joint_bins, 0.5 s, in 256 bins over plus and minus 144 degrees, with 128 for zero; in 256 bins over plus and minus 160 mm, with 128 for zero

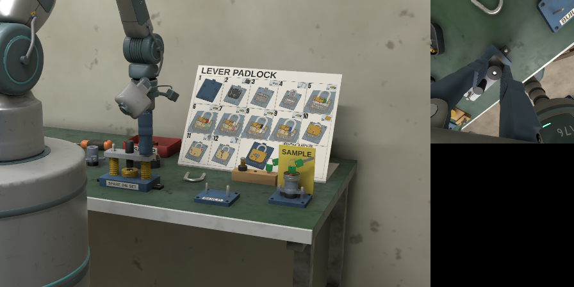R joints -4 37 119 -1 24 -124, 497 33 102, 1 -1 -100, -78 -63 0, 28. Torso joints 248. Base. Camera -743 -943 518, 82 51 -25, 53 -85 1

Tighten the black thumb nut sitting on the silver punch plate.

126 128 128 128 128 186 66 128 128 128 128
